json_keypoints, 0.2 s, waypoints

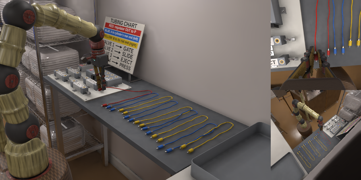R 483 162 89, 8 0 -100, 0 -100 0, 11. Camera -170 -1027 635, 54 75 -39, 81 -59 0
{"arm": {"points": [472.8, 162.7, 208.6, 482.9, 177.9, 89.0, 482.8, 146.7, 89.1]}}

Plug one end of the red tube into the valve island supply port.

{"arm": {"points": [477.6, 200.0, 249.5, 499.3, 212.0, 131.5, 499.4, 188.2, 131.5]}}
